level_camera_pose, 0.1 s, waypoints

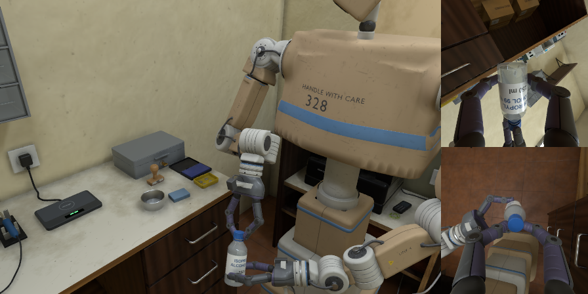R 51 555 634, -16 88 -45, -75 19 63, 19, tips 0 -16 144, 0 20 146. L 36 642 586, -97 18 19, -25 -45 -86, 40, tips 0 26 145, 0 -31 146. Camera 1431, 0 44 90, 100 0 0
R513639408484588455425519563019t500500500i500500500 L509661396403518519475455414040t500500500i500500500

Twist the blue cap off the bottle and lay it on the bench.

R513639408484588455409505542000t500536478i500448461 L509661396404518520474455414024t500462480i500558464
